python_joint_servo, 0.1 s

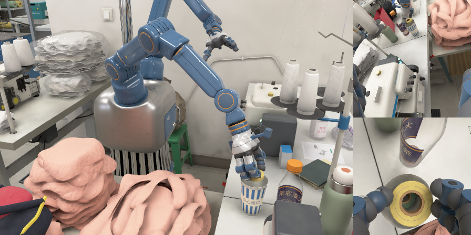R joints 28 44 -1 76 136 -21 -69, 604 -518 158, 46 -29 -84, -35 -93 13, 43, tips 0 -34 116, 15 30 117, -16 34 117. L joints -18 5 -21 131 67 47 -64, 399 48 371, 31 -84 -45, -90 -11 -42, 115, tips 0 72 116, 15 -71 117, -15 -71 117. Torso joints 174. Camera 597 -1296 670, -26 87 -42, 96 28 -2
right.servo_j([0.497, 0.774, -0.023, 1.323, 2.372, -0.367, -1.211])
right.gripper.move(0.043)
right.move_thumb(0.000, -0.034, 0.116)
right.move_index(0.015, 0.030, 0.117)
right.move_middle(-0.016, 0.034, 0.117)
left.servo_j([-0.318, 0.087, -0.369, 2.293, 1.177, 0.815, -1.125])
left.gripper.move(0.115)
left.move_thumb(0.000, 0.072, 0.116)
left.move_index(0.015, -0.071, 0.117)
left.move_middle(-0.015, -0.071, 0.117)
torso.move(0.174)

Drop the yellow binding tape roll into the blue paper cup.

right.servo_j([0.490, 0.779, -0.032, 1.322, 2.370, -0.364, -1.199])
right.gripper.move(0.028)
right.move_thumb(0.000, -0.030, 0.115)
right.move_middle(-0.015, 0.030, 0.116)
